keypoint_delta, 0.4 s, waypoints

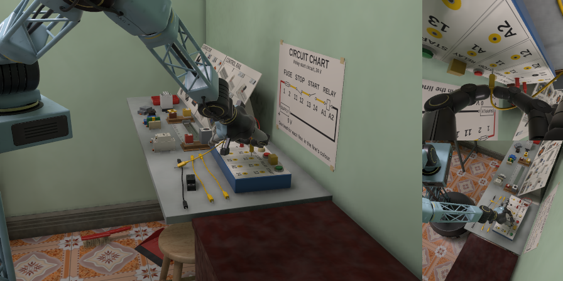R 121 464 1274, 42 67 62, -84 2 54, 3, tips 0 -16 158, 30 126 155, 0 11 160, -30 125 157. Camera 565, 0 34 94, 100 0 0

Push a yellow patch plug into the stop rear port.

R500502500497501502505501497t500507496m500489494r500502498
